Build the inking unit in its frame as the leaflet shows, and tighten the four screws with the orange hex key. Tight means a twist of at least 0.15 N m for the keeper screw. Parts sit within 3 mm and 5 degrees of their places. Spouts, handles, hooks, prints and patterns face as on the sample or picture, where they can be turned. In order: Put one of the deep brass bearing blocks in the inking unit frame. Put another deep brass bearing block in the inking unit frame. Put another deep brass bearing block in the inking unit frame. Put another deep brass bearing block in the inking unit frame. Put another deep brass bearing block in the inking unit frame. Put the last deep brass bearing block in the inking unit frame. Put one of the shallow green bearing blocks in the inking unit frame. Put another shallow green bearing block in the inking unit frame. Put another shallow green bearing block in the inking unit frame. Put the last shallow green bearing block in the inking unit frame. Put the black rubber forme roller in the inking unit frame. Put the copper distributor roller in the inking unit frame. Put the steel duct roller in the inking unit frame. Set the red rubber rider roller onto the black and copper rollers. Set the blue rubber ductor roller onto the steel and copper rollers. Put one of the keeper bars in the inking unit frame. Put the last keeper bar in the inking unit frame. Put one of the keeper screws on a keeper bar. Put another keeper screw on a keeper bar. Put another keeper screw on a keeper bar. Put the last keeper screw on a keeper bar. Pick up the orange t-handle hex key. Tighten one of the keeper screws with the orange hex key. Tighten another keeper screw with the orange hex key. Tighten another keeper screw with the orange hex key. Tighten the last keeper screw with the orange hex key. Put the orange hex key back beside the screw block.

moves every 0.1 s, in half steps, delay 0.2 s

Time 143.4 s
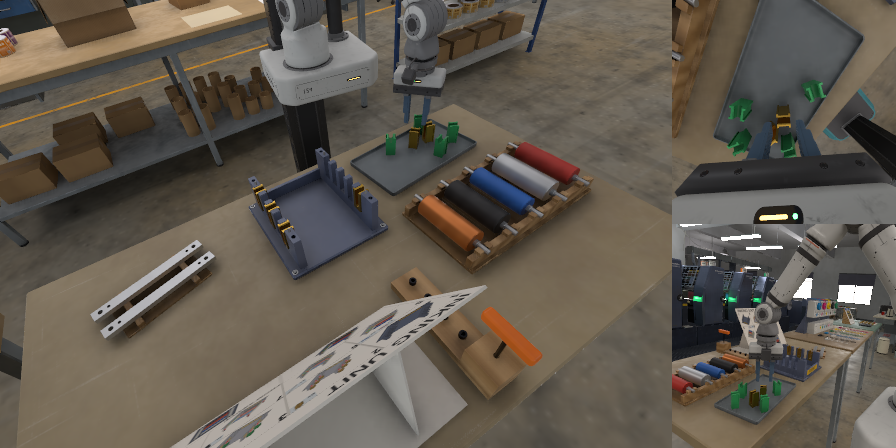C547 R540620444500600500407500536033e503488488

hold
R500500500
hold
hold
hold
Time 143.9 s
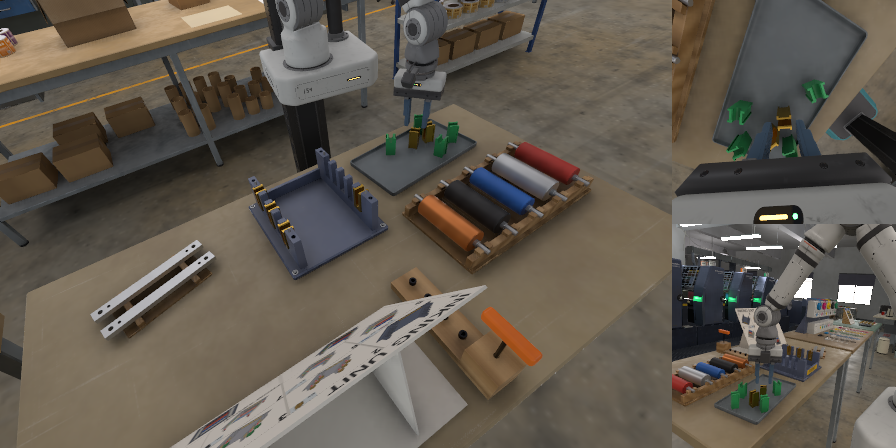C547 R540621444500600500407500537033e504488488

R500516500
R499534502
R502546501
R502548501
R500540500
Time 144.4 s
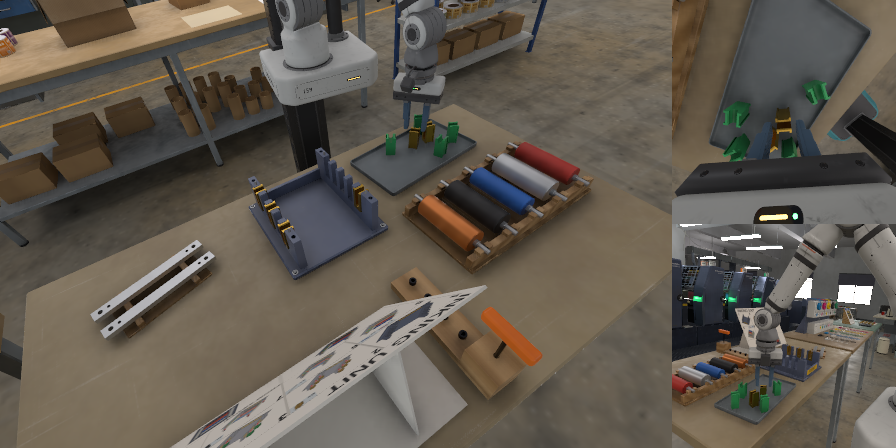C547 R540626444500600500407500537033e506491485

R500528500
R500514500
hold
hold
